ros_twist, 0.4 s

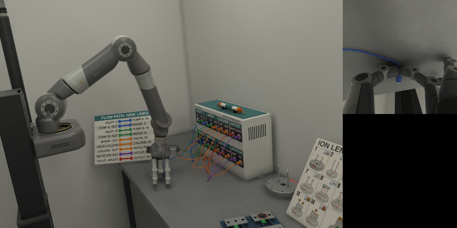R 481 -31 11, -18 -2 -98, -24 -97 7, 0, tips 0 -13 158, 30 114 166, 0 8 160, -30 114 166. Base. Camera 29 -1414 689, 36 90 -25, 91 -40 -11

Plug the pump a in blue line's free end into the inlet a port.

twist: {linear: {x: -0.023, y: 0.033, z: 0.181}, angular: {x: 0.07, y: -0.02, z: 0.60}}
gripper: {position: 0.000}
thumb: {thumb_x: 0.000, thumb_y: 0.005, thumb_z: -0.003}
index: {index_x: 0.000, index_y: -0.023, index_z: 0.015}
middle: {middle_x: 0.000, middle_y: -0.002, middle_z: -0.001}
ring: {ring_x: 0.000, ring_y: -0.022, ring_z: 0.014}
cmd_vel: {linear: {x: 0.000, y: 0.000}, angular: {z: 0.000}}
